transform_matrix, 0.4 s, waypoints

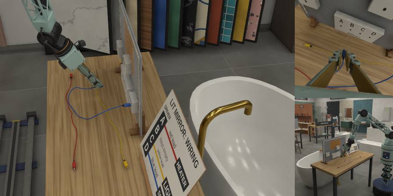R 651 -585 890, 8 -51 -85, -97 -24 5, 13. Camera -876 -523 1951, 78 -16 -61, -19 -98 1
matrix: 0.227 -0.970 0.083 0.651 -0.825 -0.236 -0.513 -0.585 0.518 0.048 -0.854 0.890; gripper: 0.013

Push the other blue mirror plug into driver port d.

matrix: 0.017 -1.000 -0.001 0.581 -0.812 -0.013 -0.584 -0.632 0.584 0.011 -0.812 0.895; gripper: 0.000
